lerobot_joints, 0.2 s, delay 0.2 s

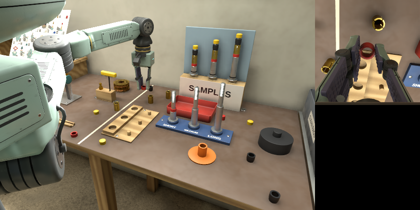R joints -44 102 90 65 79 95 150, 851 127 859, 0 1 -100, 15 -99 -1, 22. Torso joints 572. Base. Camera 66 -329 1236, 79 39 -47, 44 -90 -1
{"j1.pos": -44.2, "j2.pos": 102.4, "j3.pos": 90.5, "j4.pos": 64.6, "j5.pos": 79.3, "j6.pos": 94.9, "j7.pos": 150.4, "grip.pos": 19, "t1.pos": 572.3, "forward.pos": 0.0, "left.pos": 0.0, "turn_left.pos": 0.0}

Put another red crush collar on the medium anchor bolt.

{"j1.pos": -42.6, "j2.pos": 105.9, "j3.pos": 87.0, "j4.pos": 74.5, "j5.pos": 75.4, "j6.pos": 97.2, "j7.pos": 140.6, "grip.pos": 16, "t1.pos": 572.3, "forward.pos": 0.0, "left.pos": 0.0, "turn_left.pos": 0.0}
